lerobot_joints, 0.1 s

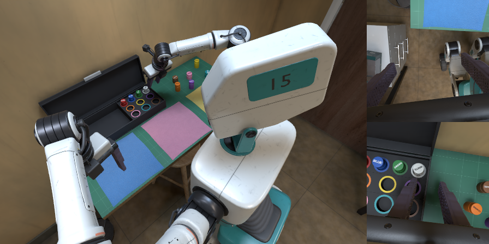R joints 122 32 -119 87 -85 69 62, 614 -205 895, 42 -8 -90, -18 -98 0, 42. L joints 6 136 26 105 -36 101 -151, 305 318 1067, 0 0 -100, 0 -100 0, 128. Torso joints 199. Base. Camera -20 366 1646, 38 -48 -79, -80 -60 -2
{"right_j1.pos": 122.1, "right_j2.pos": 31.6, "right_j3.pos": -118.7, "right_j4.pos": 86.7, "right_j5.pos": -84.6, "right_j6.pos": 69.0, "right_j7.pos": 62.5, "right_grip.pos": 33, "left_j1.pos": 5.7, "left_j2.pos": 135.8, "left_j3.pos": 25.7, "left_j4.pos": 105.1, "left_j5.pos": -36.2, "left_j6.pos": 101.0, "left_j7.pos": -150.6, "left_grip.pos": 100, "t1.pos": 199.2, "forward.pos": 0.0, "left.pos": 0.0, "turn_left.pos": 0.0}

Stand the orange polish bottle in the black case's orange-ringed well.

{"right_j1.pos": 125.2, "right_j2.pos": 39.3, "right_j3.pos": -120.9, "right_j4.pos": 92.7, "right_j5.pos": -85.2, "right_j6.pos": 69.2, "right_j7.pos": 60.3, "right_grip.pos": 33, "left_j1.pos": 5.7, "left_j2.pos": 135.9, "left_j3.pos": 25.8, "left_j4.pos": 105.0, "left_j5.pos": -36.2, "left_j6.pos": 101.1, "left_j7.pos": -150.6, "left_grip.pos": 100, "t1.pos": 198.4, "forward.pos": -0.2, "left.pos": 0.0, "turn_left.pos": 0.0}
